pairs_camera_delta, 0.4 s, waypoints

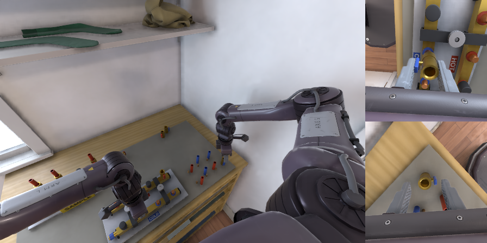R 227 182 799, 17 74 65, -10 67 -74, 50. L -166 343 583, 0 74 67, -57 -55 61, 35. Base. Camera 762, 0 -74 -67

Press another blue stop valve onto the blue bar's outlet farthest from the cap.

R: position x=-1 y=+23 z=+17 rotation rx=-0.1 ry=+0.7 rz=+0.7 | L: position x=+3 y=+6 z=+6 rotation rx=-1.0 ry=+0.5 rz=+2.2 grip=-35 | base forward=+0 left=+0 turn_left=+0.0
